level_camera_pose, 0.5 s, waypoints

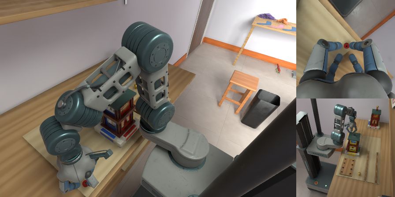R -177 587 210, 0 100 1, -55 1 -84, 37, tips 0 -28 158, 28 0 158, 0 28 157, -28 0 157. Base. Camera 655, 5 68 73, 100 -8 0
R456647302500600501445501416037t500500500i500500500m500500500r500500500 B500500500

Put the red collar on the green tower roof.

R455651301500600500445500416037t500500499i501500499m500500499r499500499
